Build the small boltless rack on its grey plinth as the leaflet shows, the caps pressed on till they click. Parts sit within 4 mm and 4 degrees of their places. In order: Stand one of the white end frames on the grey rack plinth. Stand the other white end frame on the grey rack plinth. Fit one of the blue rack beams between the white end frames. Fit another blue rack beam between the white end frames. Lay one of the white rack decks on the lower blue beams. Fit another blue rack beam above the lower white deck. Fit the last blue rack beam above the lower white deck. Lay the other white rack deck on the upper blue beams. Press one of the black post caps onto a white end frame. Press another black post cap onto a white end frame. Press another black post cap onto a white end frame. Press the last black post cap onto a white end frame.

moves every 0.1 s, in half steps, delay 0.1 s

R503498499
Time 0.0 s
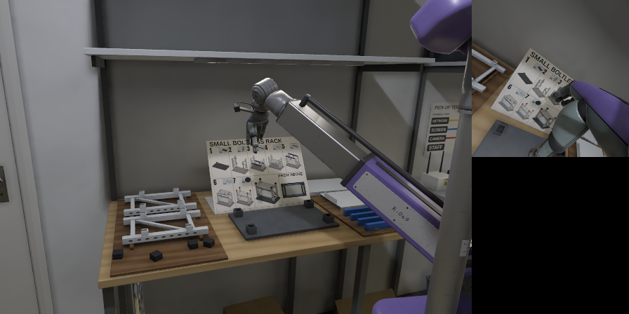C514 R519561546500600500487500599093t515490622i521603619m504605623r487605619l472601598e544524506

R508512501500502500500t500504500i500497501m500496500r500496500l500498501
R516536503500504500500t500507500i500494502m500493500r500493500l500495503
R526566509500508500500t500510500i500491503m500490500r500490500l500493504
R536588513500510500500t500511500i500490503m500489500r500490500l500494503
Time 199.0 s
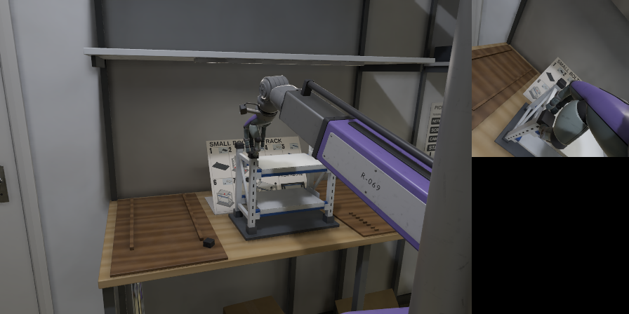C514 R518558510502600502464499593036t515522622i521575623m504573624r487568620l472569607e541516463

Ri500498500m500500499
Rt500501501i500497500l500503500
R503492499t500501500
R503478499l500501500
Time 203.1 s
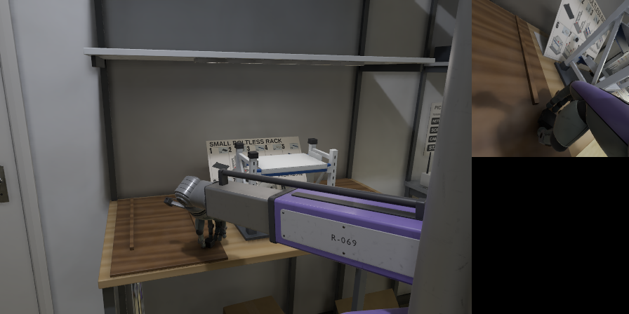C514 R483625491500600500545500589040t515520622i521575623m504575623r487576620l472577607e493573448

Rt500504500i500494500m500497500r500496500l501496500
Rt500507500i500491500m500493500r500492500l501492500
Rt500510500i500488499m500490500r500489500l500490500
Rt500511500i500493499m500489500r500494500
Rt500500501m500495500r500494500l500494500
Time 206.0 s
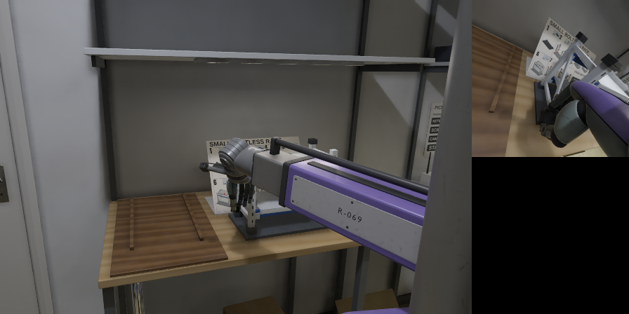C514 R509591491496599511517490598022t514528622i520564623m503566623r487558620l472560607e529546438

R590432516506476502500t502519493i500488497m501493497
R591434523504478501500t502519494m501493498
R592438527504480501500t502519494i500489498m500494498
R593442532503480499500t503525491i500486496m500492497
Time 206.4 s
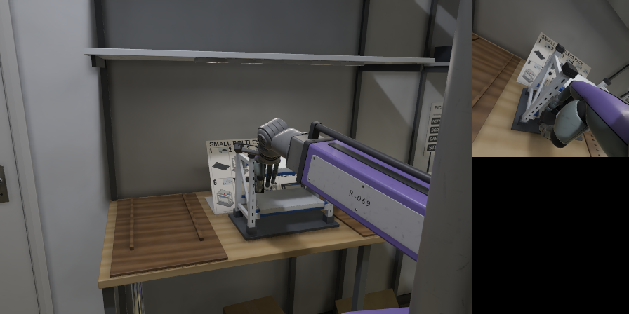C514 R527577495493599513500487599022t514527622i521564623m504565623r487558620l472560607e549536440

R594446534501482498500t503526490i499485496
R594448541501482498500m500491497
R593452543498484499500t503526490i499484496
R593456549496486499500
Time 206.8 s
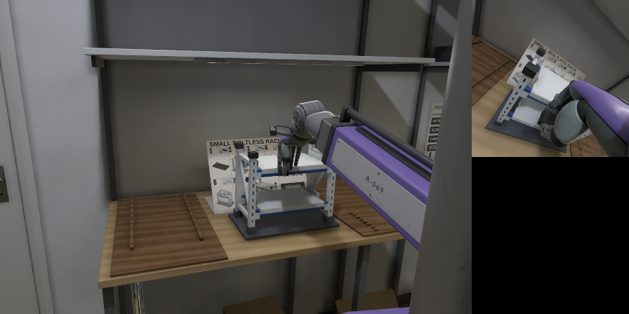C514 R546566503492599513487486598022t514528622i521565623m504566623r487558620l472560607e567527449

R594460553497488497500
R593464555495488496500
R592468557493490496500
R589472562493490496500t503524491i499485497
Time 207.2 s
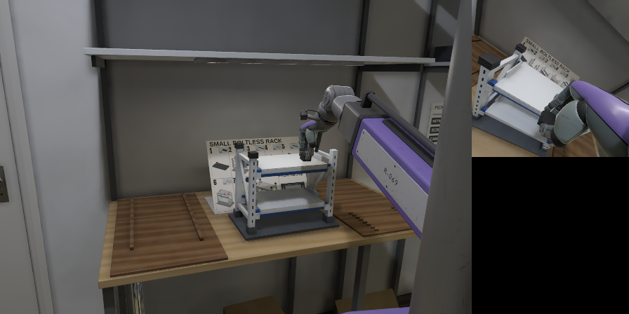C514 R564558515492599508477490597022t514528622i521564623m504566623r487558620l472560607e583519463

R587474566493492496500
R587478566491494495500i499486497
R580482561491494495500t503523492m501492497
R560496548493496496500
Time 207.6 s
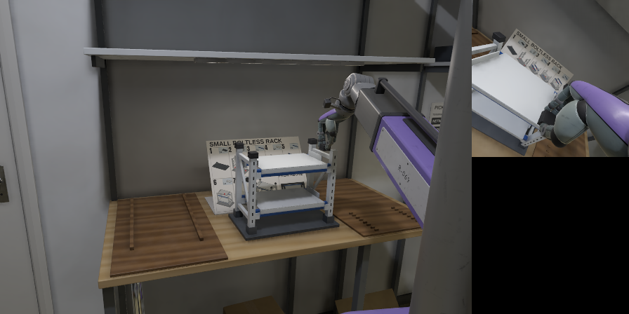C514 R580554527495600502472496596022t514528622i521564623m504565623r487558620l472560607e595514476

R538508530
R518510510498500499500
hold
hold
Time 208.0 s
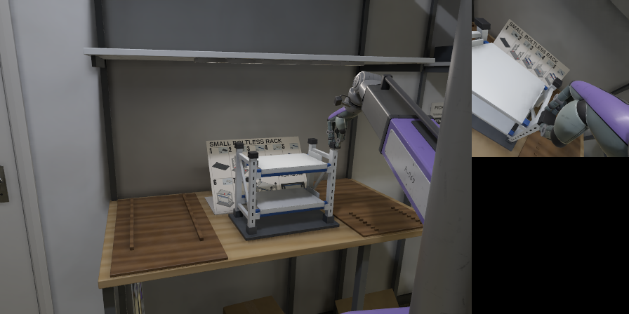C514 R589555534497600498470500595022t514528622i521564623m504565623r487558620l472560607e602513486

hold
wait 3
R499498497
hold
hold
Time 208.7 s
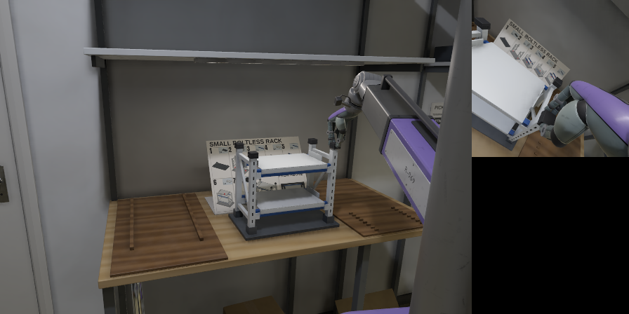C514 R589555534497600498470501595022t514528622i521564623m504565623r487558620l472560607e601513486

hold
R501500498501502496500
R497502497500506494500t504523492
R497506497500506494500
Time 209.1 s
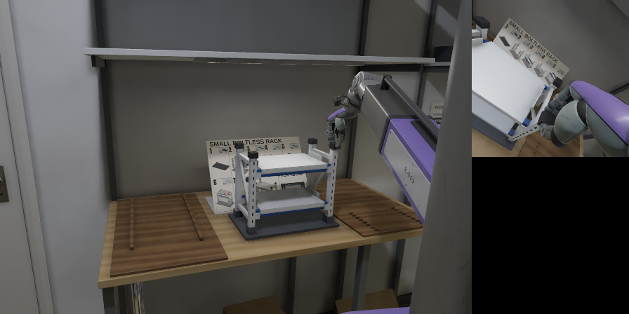C514 R589555534499600499472501596022t514528622i521564623m504565623r487558620l472560607e600513485

R496508499499504496500
R500510500
R501510498t504524491
hold
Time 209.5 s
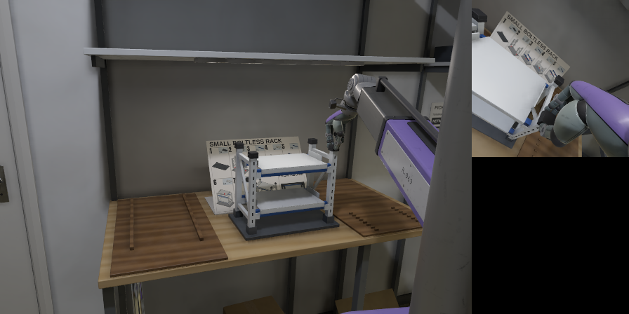C514 R588557534501600498474502596022t515528622i521564623m504565623r487558620l472560607e598514485

hold
hold
R501506498t504525491m500492497
R501512498
R501516496
